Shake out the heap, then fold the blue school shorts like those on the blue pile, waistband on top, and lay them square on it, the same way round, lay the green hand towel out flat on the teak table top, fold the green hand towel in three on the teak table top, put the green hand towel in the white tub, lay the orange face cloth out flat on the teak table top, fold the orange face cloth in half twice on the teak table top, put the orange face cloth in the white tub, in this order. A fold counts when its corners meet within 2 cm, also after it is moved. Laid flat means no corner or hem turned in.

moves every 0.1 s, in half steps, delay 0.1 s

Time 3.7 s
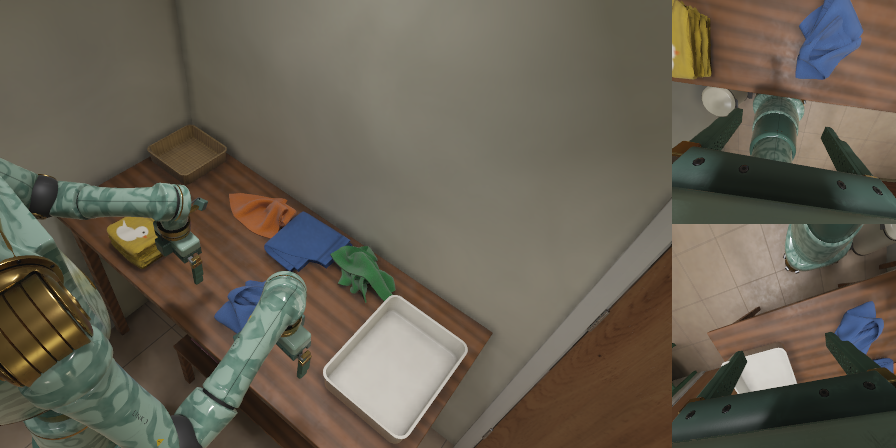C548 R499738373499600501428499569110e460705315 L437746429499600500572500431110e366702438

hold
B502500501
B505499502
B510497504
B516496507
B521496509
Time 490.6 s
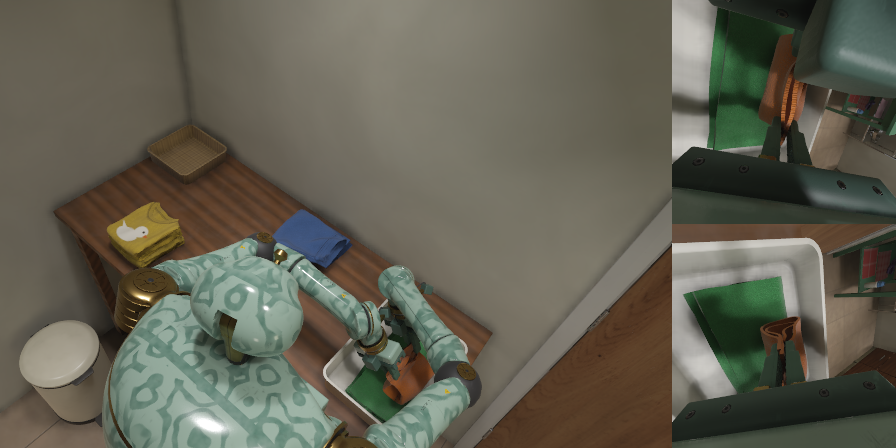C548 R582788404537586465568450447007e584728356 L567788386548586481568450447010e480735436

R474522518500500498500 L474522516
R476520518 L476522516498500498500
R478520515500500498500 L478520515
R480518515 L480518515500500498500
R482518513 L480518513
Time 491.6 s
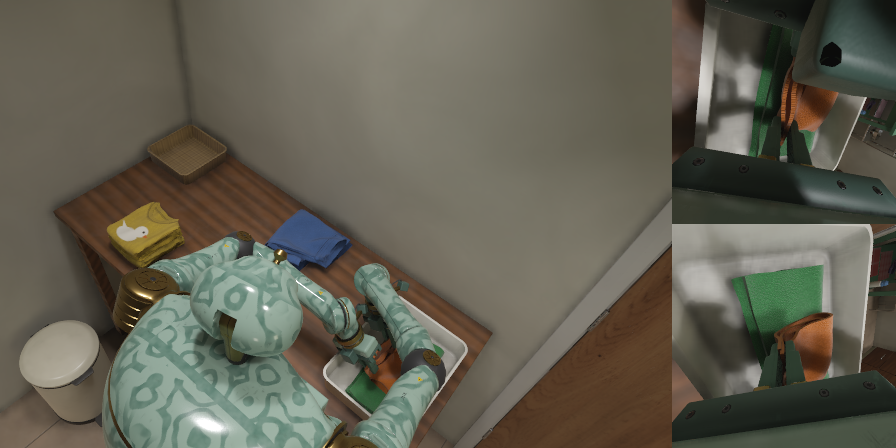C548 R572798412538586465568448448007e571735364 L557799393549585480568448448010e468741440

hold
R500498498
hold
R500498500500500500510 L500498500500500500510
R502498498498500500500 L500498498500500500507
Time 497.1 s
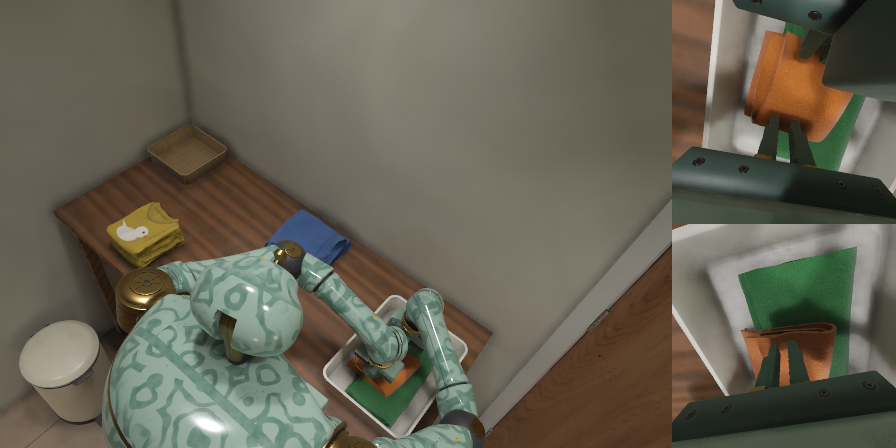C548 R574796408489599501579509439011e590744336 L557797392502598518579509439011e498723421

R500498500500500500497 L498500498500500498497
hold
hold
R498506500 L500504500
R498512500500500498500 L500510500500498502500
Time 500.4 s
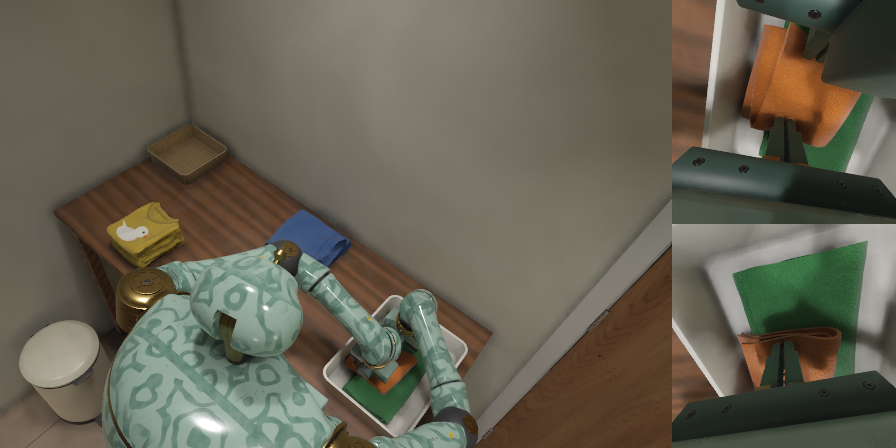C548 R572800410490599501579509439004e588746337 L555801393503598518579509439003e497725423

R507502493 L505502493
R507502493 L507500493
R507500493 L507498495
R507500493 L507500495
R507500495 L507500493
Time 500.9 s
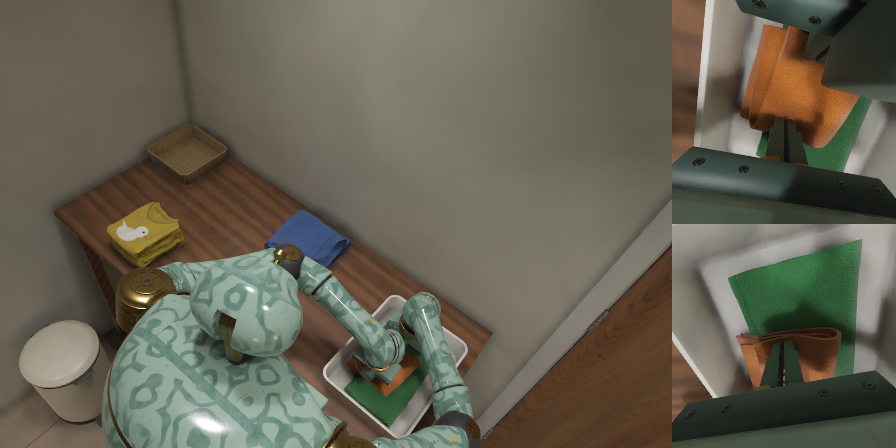C548 R574801408490599502579509439004e589746335 L557801392503598518579509439003e498725421

hold
hold
hold
R500492498
R500486498500500502510
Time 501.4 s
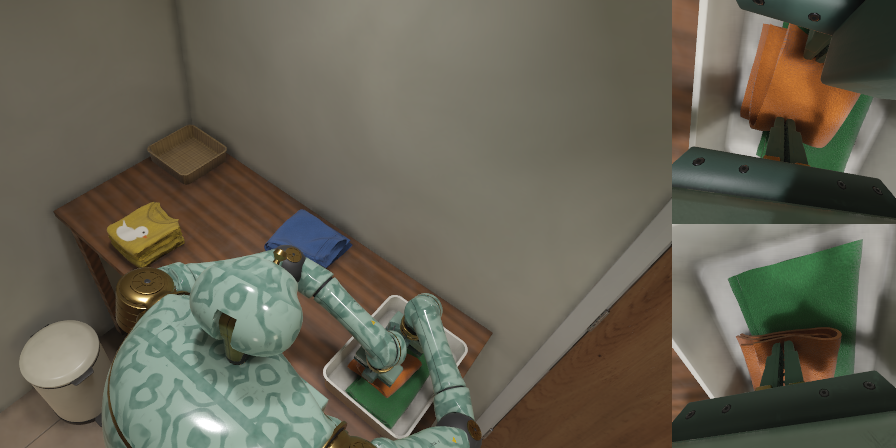C548 R575800408490599502579509439004e589745335 L558801391503598518579509439003e498726420

R494484501505500507500
R489482506508500511519
R483484509510500513500
R477486511510500515508
R477494511510500513500
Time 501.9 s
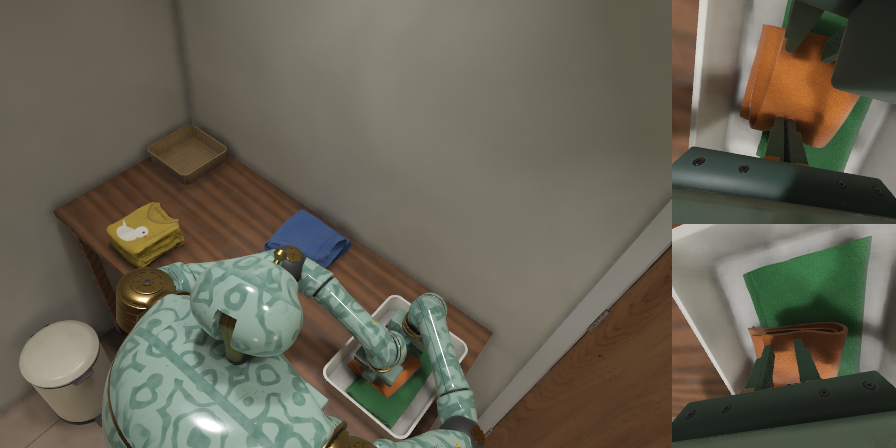C548 R571796410480598508577521440037e590746333 L558801391503598518579509439003e498726420

R483500509507500509500
R489504506
R494506503
hold
hold
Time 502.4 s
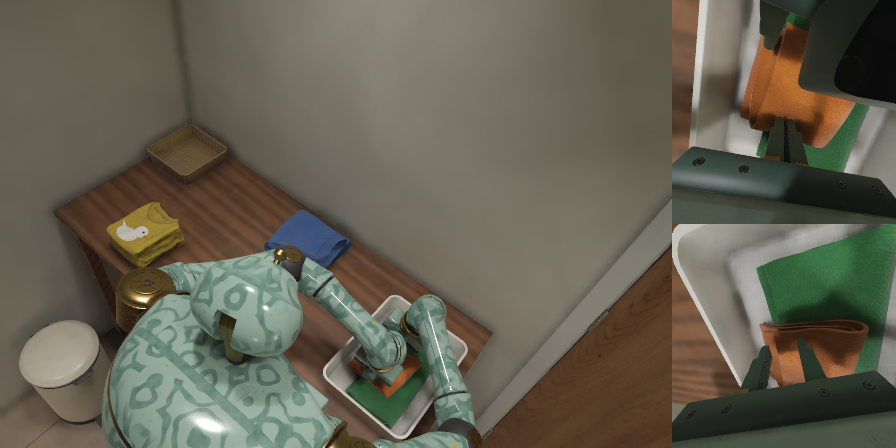C548 R569797411476596512576526441037e589747333 L558801391503598518579509439003e498726420

hold
R498504498
R498508498
R498510498
R498508498
R498506498
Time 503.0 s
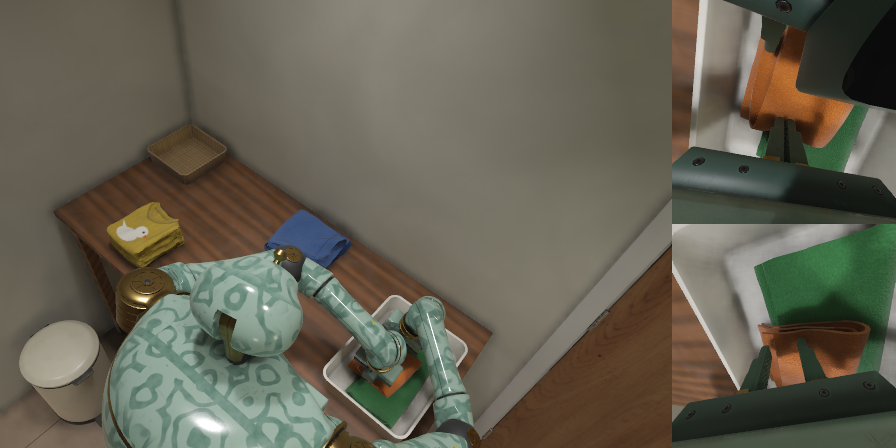C548 R568799411477597512577526441037e588748332 L558801391503598518579509439003e498726420

hold
hold
hold
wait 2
R498502500495500493500
R498504500490500485497
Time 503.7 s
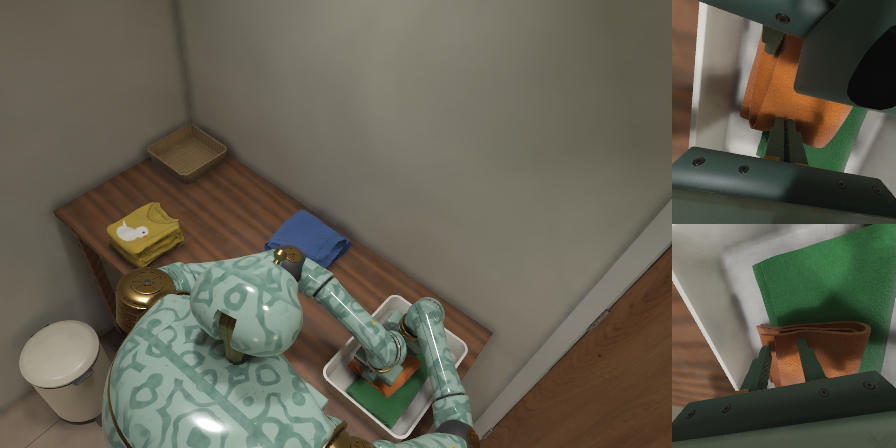C548 R568800411479597510577523441037e588748333 L558801391503598518579509439003e498726420

R500502500490500485500
R502500500492500489496
R502502498495500493500
R504500497
R503500495500500502500
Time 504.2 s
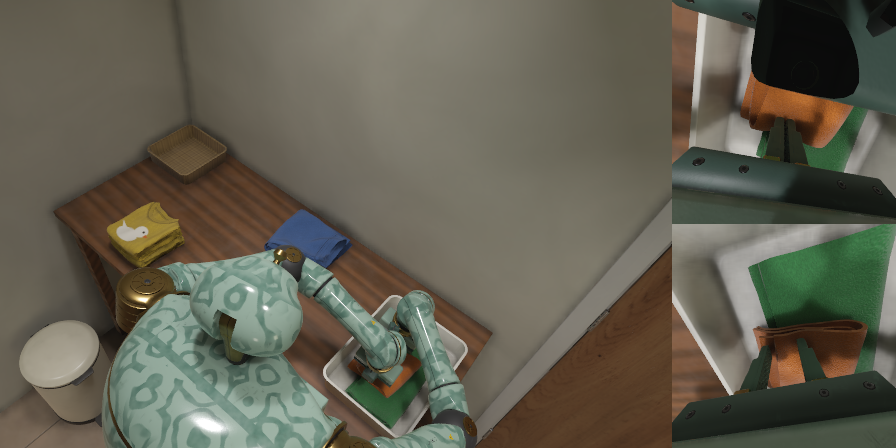C548 R569800411487599504579512439033e587747337 L558801391503598518579509439003e498726420

R503500495503500504496
R503500495505500505500
R504500497505500505496
R502500498503500504500
R500500498500500502496
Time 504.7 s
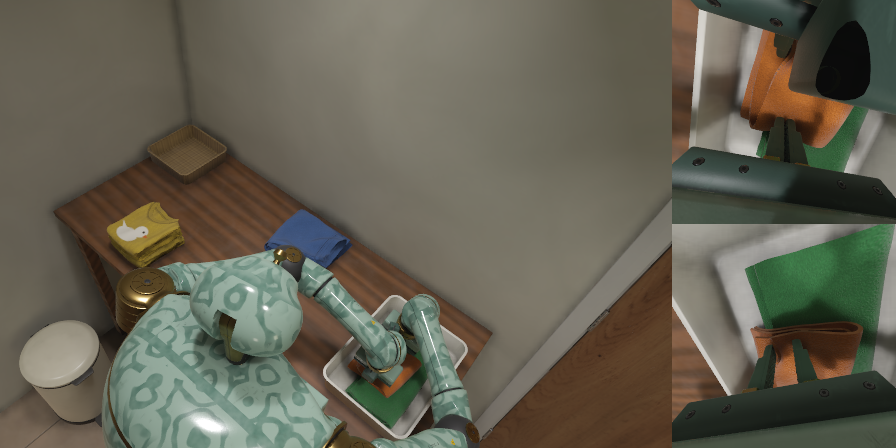C548 R570800410483598507578517440025e588747334 L558801391503598518579509439003e498726420

hold
hold
R500498500503500504496
R500498498505498505500
R501500496505498505496
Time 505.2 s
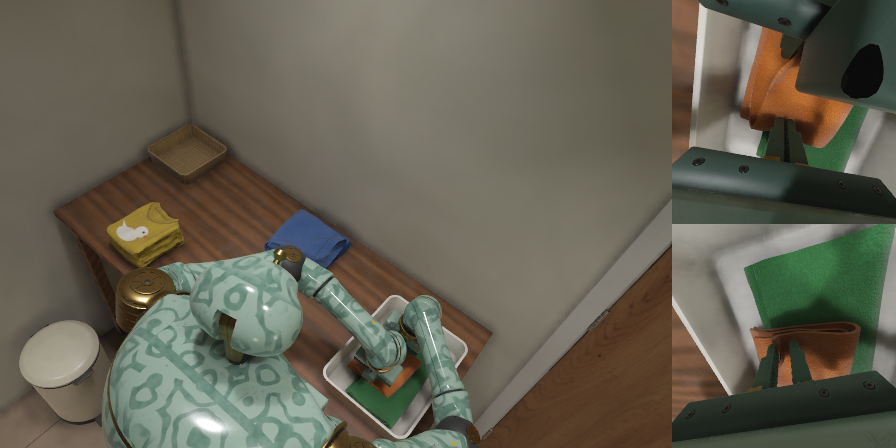C548 R570800410481598508578520441017e589748333 L558801391503598518579509439003e498726420

R504500497503500504500
R505502495502500502497
R505502493
R503502495500500500497
hold
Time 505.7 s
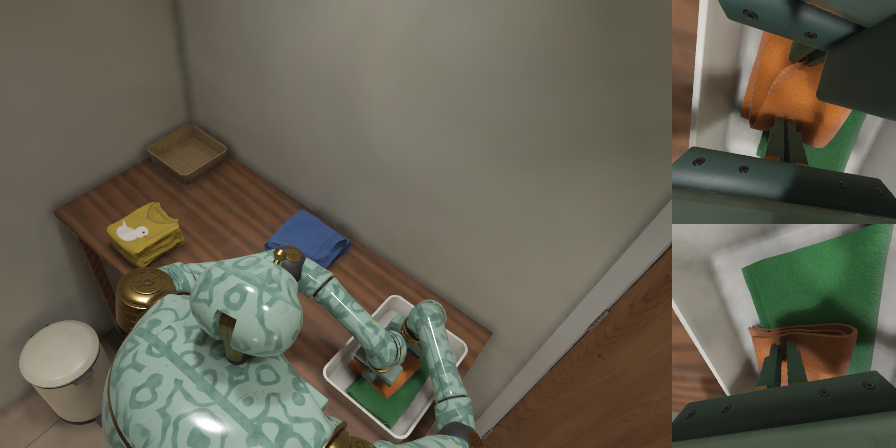C548 R571800409479597510578523441007e589748331 L558801391503598518579509439003e498726420

hold
hold
hold
R500492500498502498500
R500486502495502493500
R497486505492500487500
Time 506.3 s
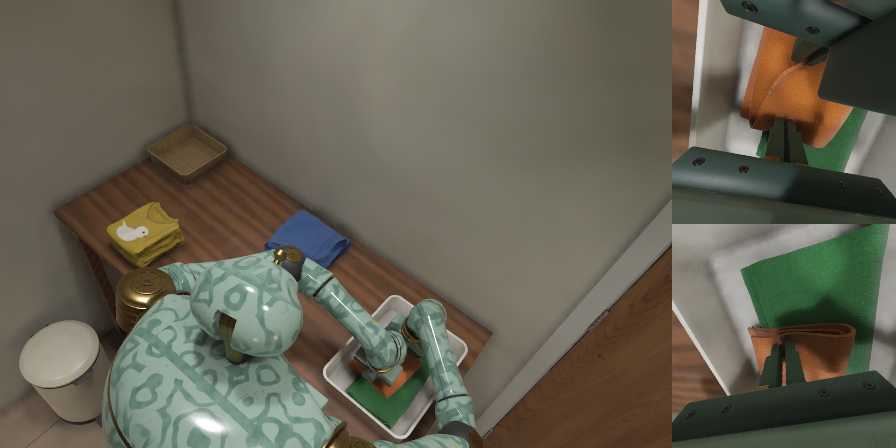C548 R571799409481598508578520440007e589747332 L558801391503598518579509439003e498726420

R493488507487500484500
R491490507485500482500
R489494508487500482500
R489498508487500484500
R491498507488500486500
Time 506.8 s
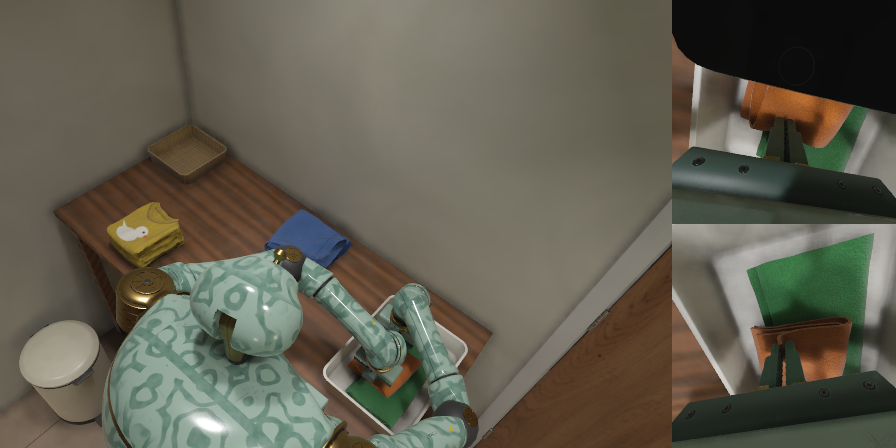C548 R569797411497600496579500439007e587743342 L558801391503598518579509439003e498726420

R493498505493500491500
R496498503497500494500
hold
R498500498500500500497
hold
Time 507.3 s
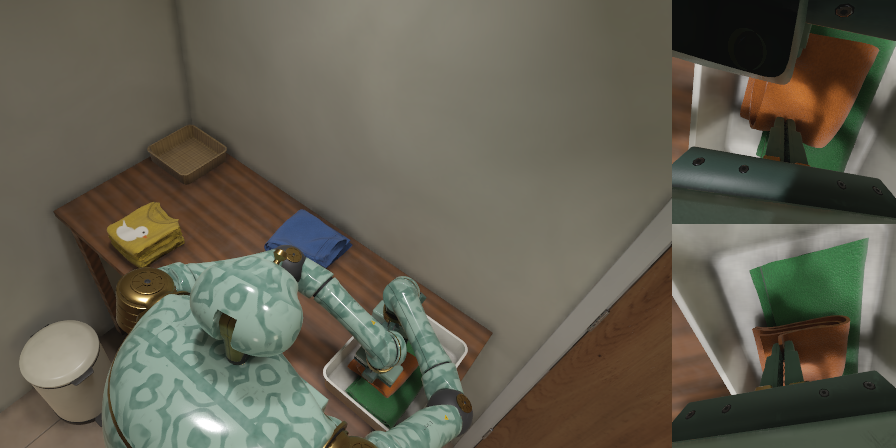C548 R568797411502600492579493439003e585742346 L558801391503598518579509439003e498726420

hold
R500498500
hold
R500498500500500500506
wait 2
L498492500500502500500
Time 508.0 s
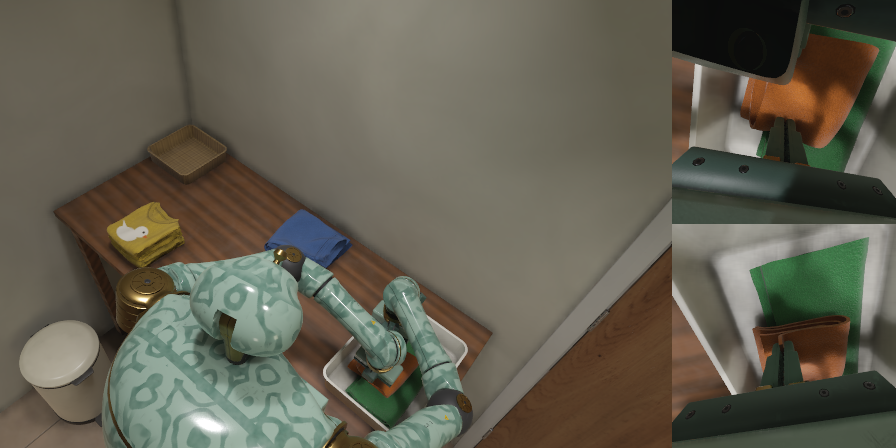C548 R568797412502600492579494439004e585741346 L558801391503598518579509439003e498726420

L496484503500502498517
L489482508495500495500
L480484513493500491533
L475490522490500485500
L475500522485500480505
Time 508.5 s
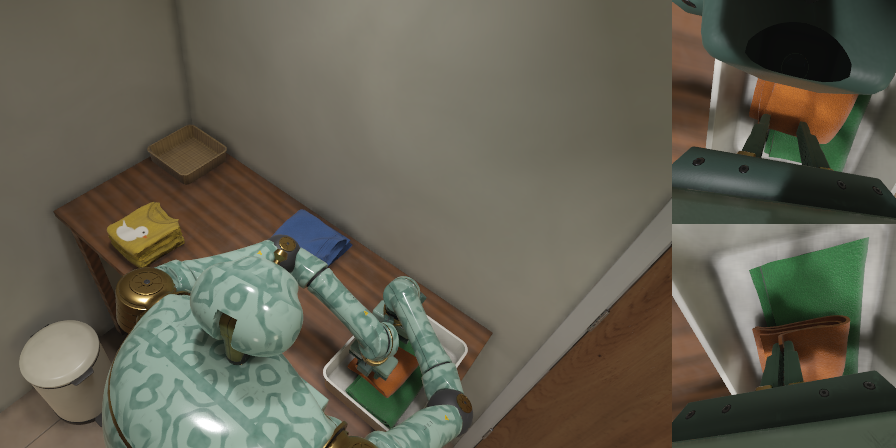C548 R568797412502600492579494439004e585741346 L554798394510599513579500439038e492724429

L480510515485500482500
L489516508488500486500
L494520501493500491500
L498516500497500496496
L500510498
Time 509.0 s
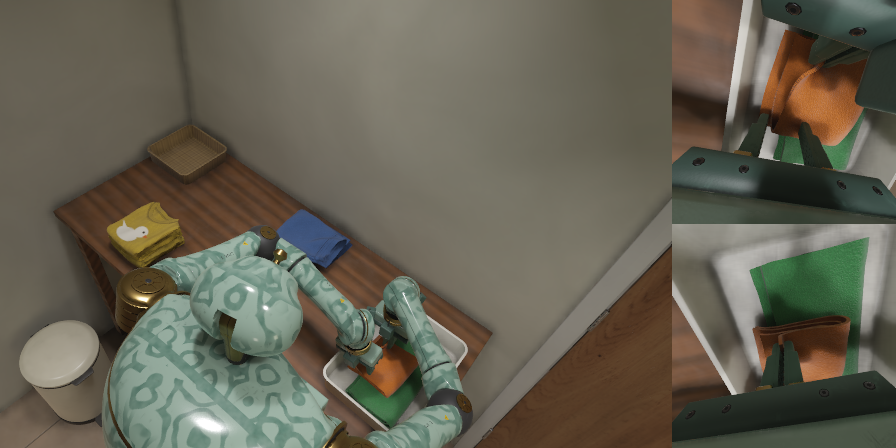C548 R568797412502600492579494439004e585741346 L551802397521598503578485439039e483729436

L504504497502500500496
L503500495502500502500
L503498495503500504496
L505496495505500509500
L505496495510500513496
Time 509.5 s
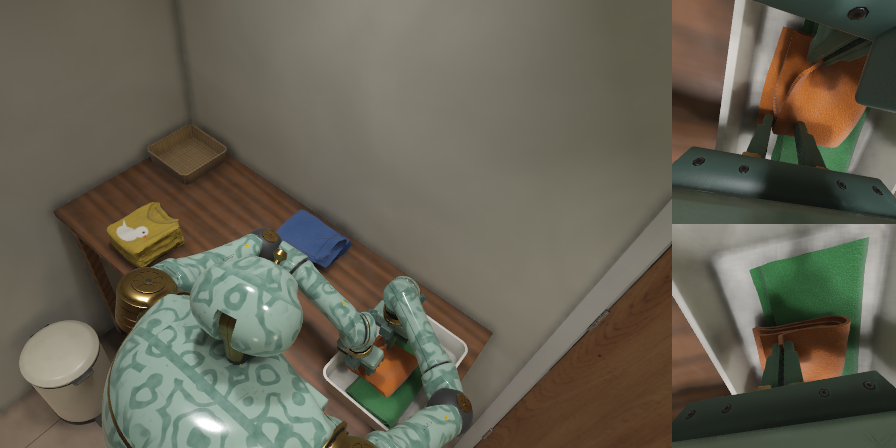C548 R568797412502600492579493439004e585741346 L552802396518598506578490439031e486729434

L505496495512500514500
L505498495510500515496
hold
L500498498502500502496
hold
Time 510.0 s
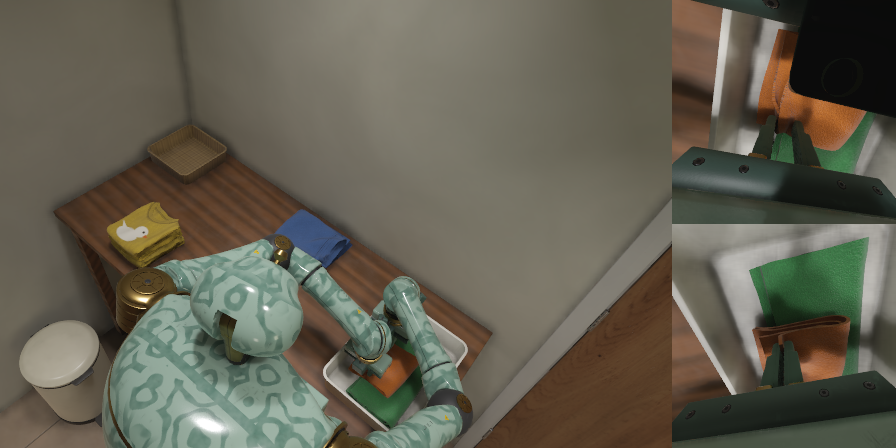C548 R568797412502600492579494439004e585741346 L553801395509599513579501439019e492726428

hold
L500500500
hold
L500500500503500504496
L504498497508500511500
L505498495510498515496
L507500493508498511500
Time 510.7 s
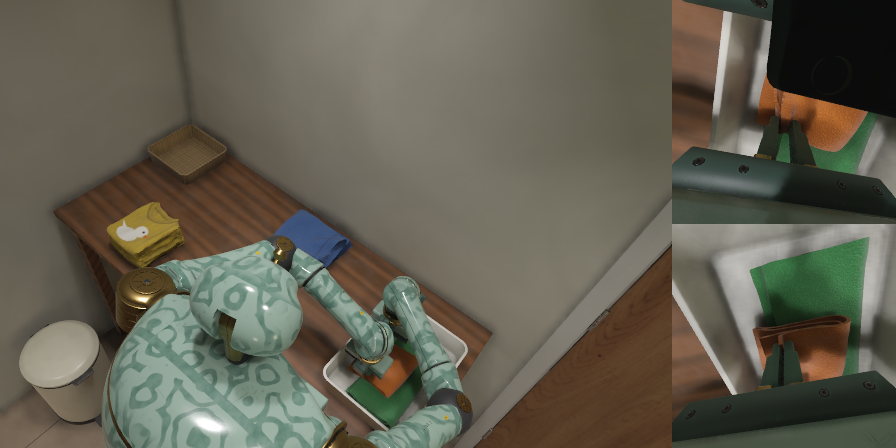C548 R568797412502600492579493439004e585741346 L554801395504599517579507439012e496725424

L505500493505500505497
hold
L500498500500500500497
hold
hold
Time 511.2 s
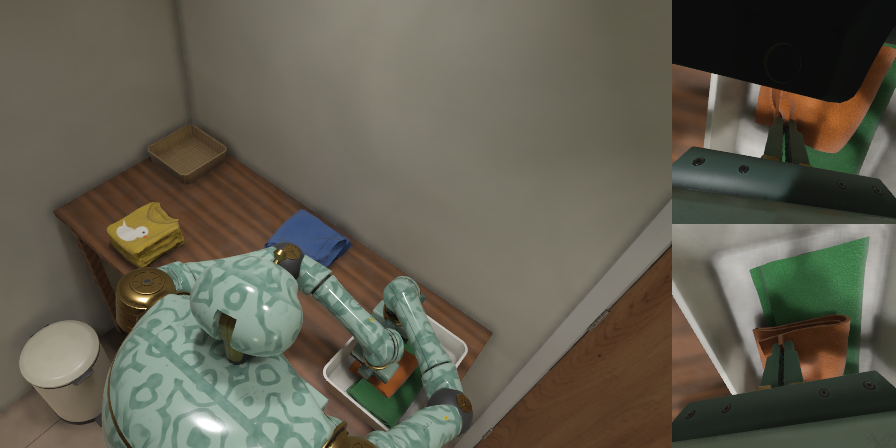C548 R568797412502600492579494439004e585741346 L555801394500598520579512440006e497725422

L498494500499500496500
R498500498500498498500 L496486501497500492500
R498498500 L494484503495500491506
R496496503498500498500 L492484503492500489500
R494496503 L491490505490500487500
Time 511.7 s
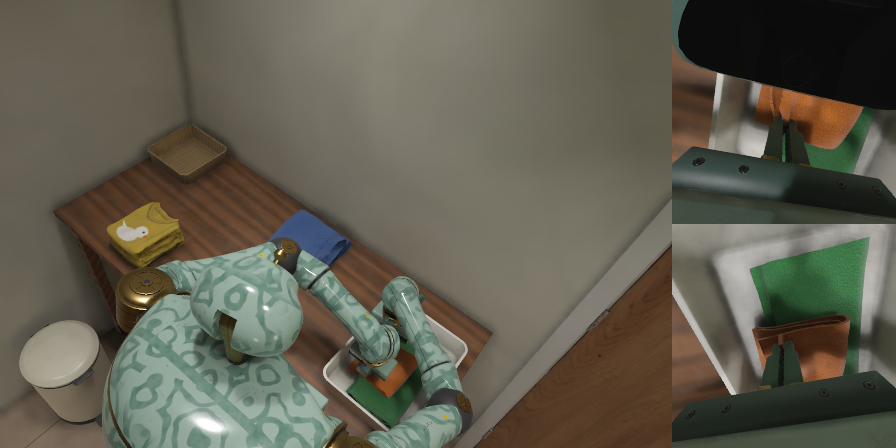C548 R568797412503600492579493439004e585741346 L554799395505598517579506439006e494724427

R495498505497500496500 L487494508488500486500
R495500507 L485500508490500487500
R495500507499500496500 L487504508492500489500
R496500503 L490504503
L494502501498500498500
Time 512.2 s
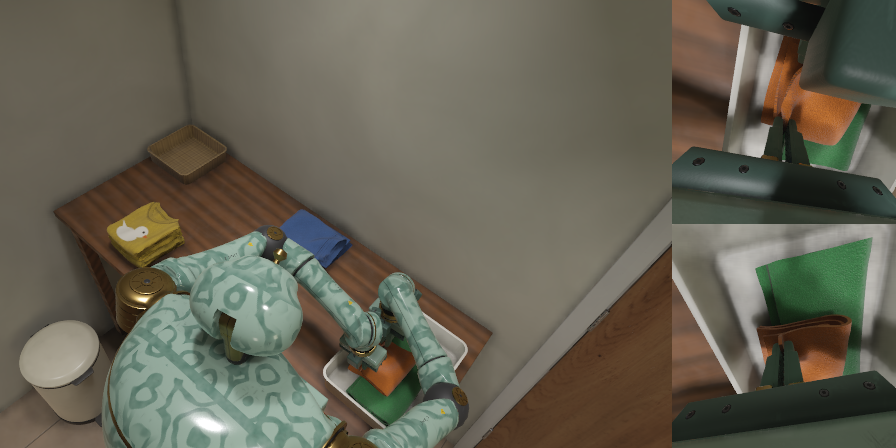C548 R566797413505599490579490439004e583741349 L551799397516598508579492439006e486726435

R500500500500500500500
hold
hold
hold
R500504502502500500500 L498500498498500500500
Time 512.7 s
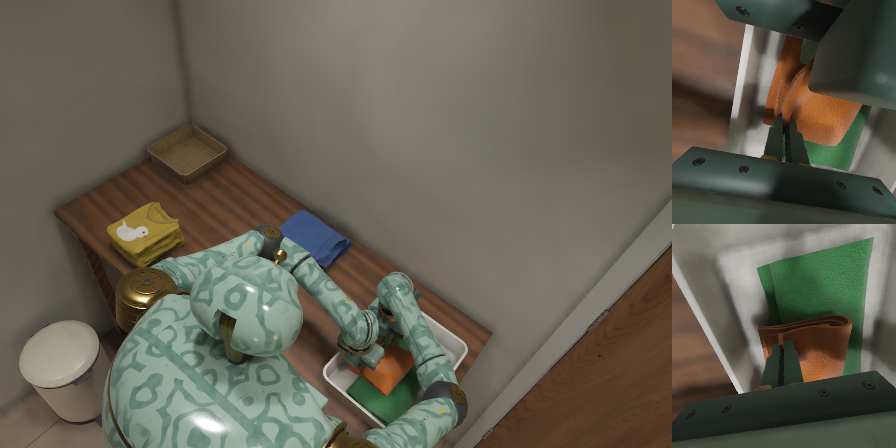C548 R566797413505599489579490439004e583741349 L551799397517598508579492439006e485726435

R498508502502500502510 L498502498498500500510
R497508505505500503500 L496504501501500504508
R493504505507500507510 L494502503505500505507
R493498505507500509500 L493498505507500509500
R491494505507500509500 L493494505508500511500
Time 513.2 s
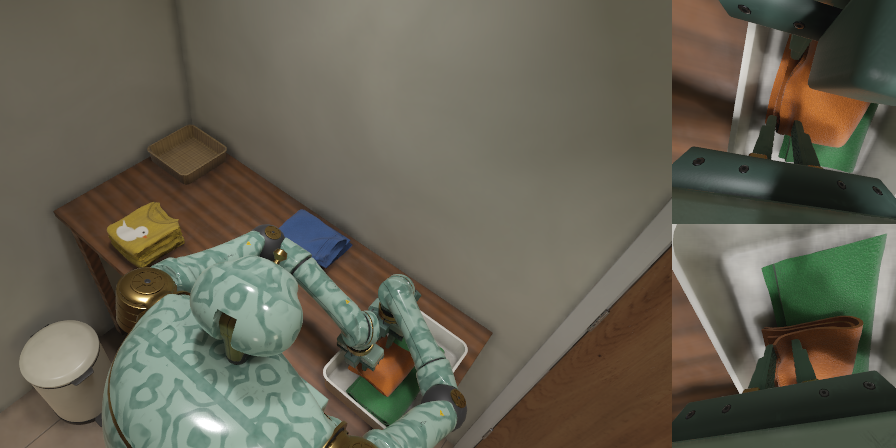C548 R565799414500600494579496439023e583742348 L550799398513599510579496439023e487725434

R491492505508500511500 L493490505508500511500
R491488505510500511496e504510487 L492486503508500511496
R492482503507500509497e506508487 L494484503507500509500
R496480501505500507497 L498480502507500507497
R498476500503500506500 L500476500
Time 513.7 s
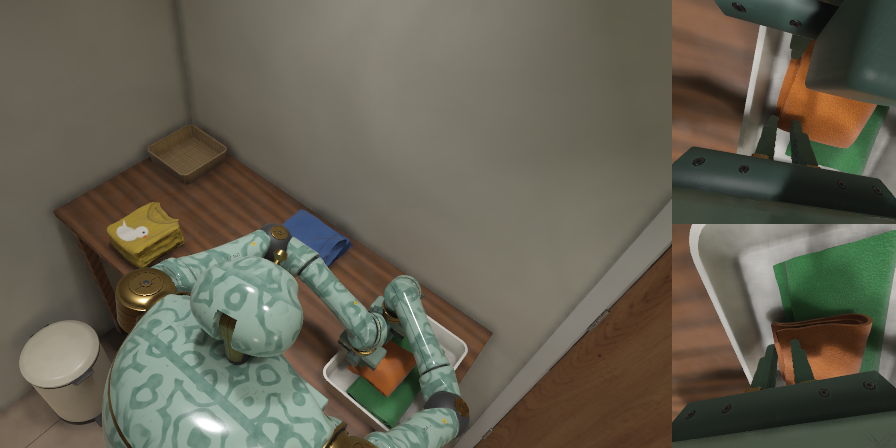C548 R563795416491600501579507439016e585744345 L548796399504598517579507439016e491721432

R500476500 L500476498500500502500
R502480498 L502478498
R503484495 L502484498
R504490497 L502492498
R502496500500500500497 L502498498500500500497
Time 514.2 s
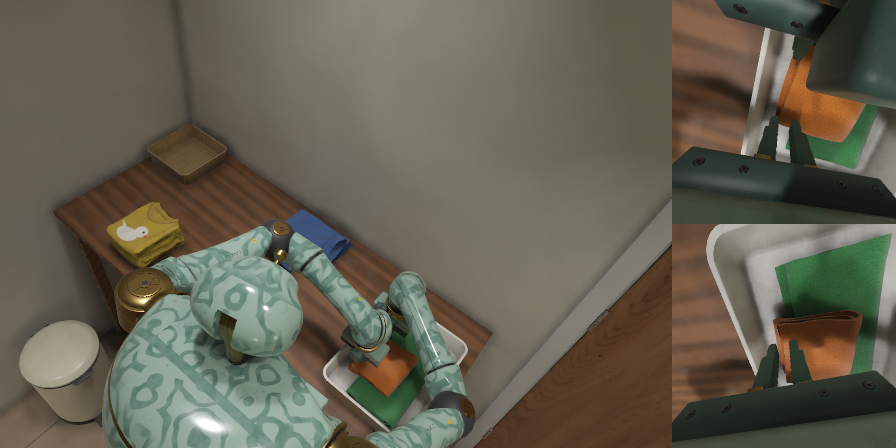C548 R564790415490600501579508439016e586741344 L549791398503598517579508439016e491717432

L500500498500500500497
hold
hold
L500498500
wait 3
R496512503500500500497 L496512501502500502497
R495524505 L492524501505500503497
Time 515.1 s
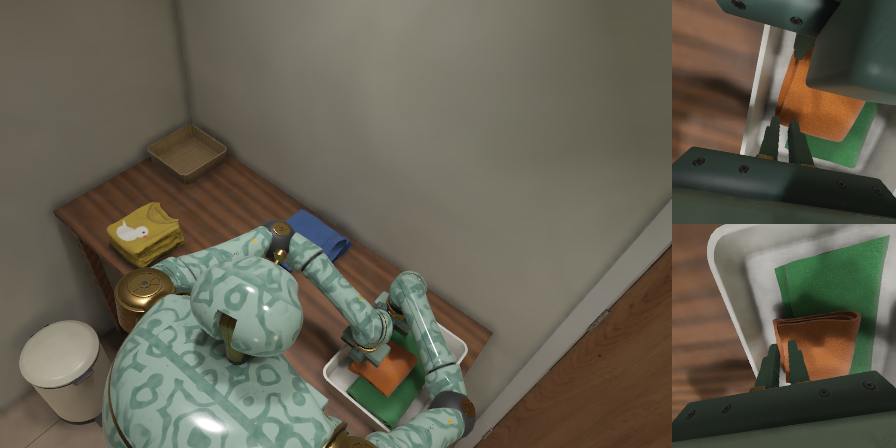C548 R564790415490600501579508439013e586742345 L549791398503598517579508439013e492718431

R495532509500500500497 L488530502502500502497
R496532511 L488530502
R493528509 L490528501
R497522505 L494524501
R498520502 L498522500
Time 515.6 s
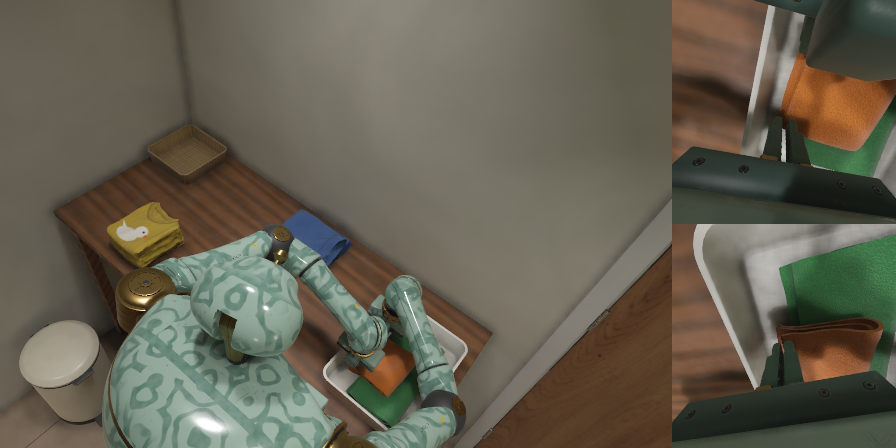C548 R563799418490599501579508439004e582746346 L546799399502598519579510439007e491723431

R500520500 L500520500
R500518498 L500516500500500500503
R500514498 L498514498500500500503
R500512500 L498512498500500500497
R500510500 L500510500500500500497
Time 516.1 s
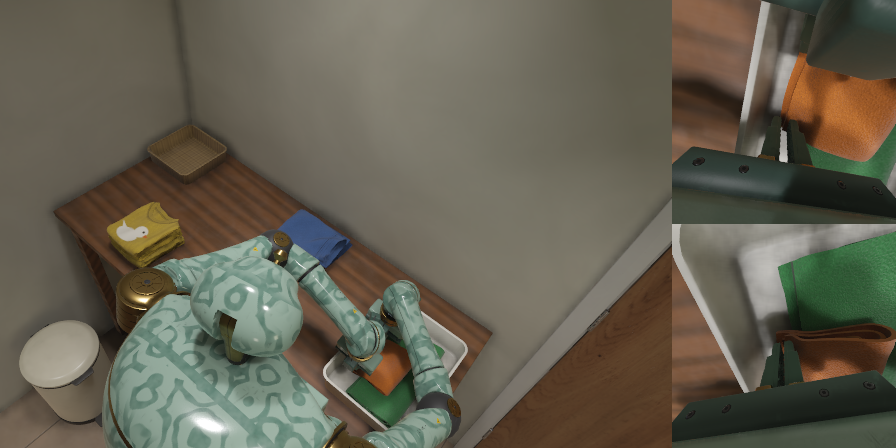C548 R563804418490600501579508439004e581748346 L546804399501598519579510439005e491726430

hold
hold
hold
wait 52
R500498500 L500494500
R500492500500500500505 L500488500502500500505
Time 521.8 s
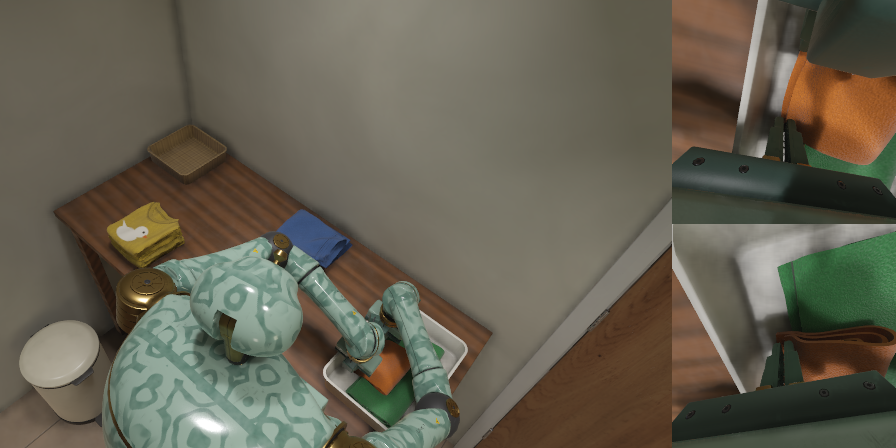C548 R563804418490600501579508439004e580748346 L546805399501598519579510439004e491726430

R500482498 L502478500
R502468498502500500515 L502466498500500500512
R506458499 L504458497
R509454503500500500516 L506456499498500502516
R513454506 L510454499496500503500
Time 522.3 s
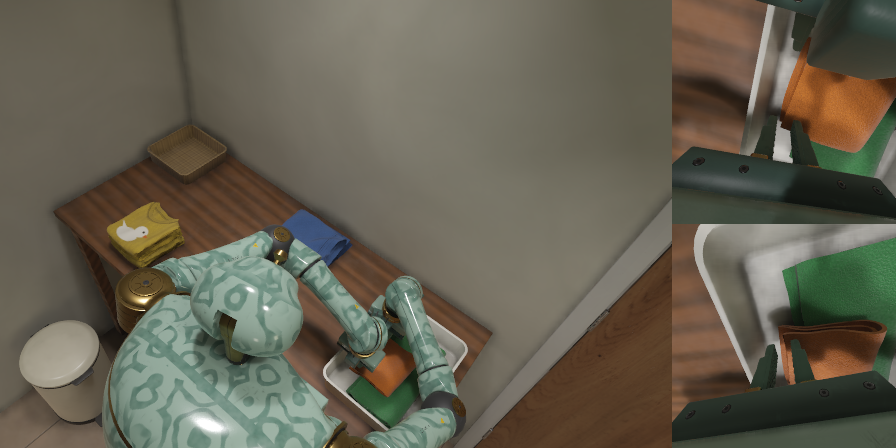C548 R564796418490600502579509439037e583744346 L547796399501598519579511439036e492720431

R517456508500500500514 L512454502495498505514
R518458511 L511460504495498505500
R516466512 L509468505495500505500
R509480509 L505482503
L502492500
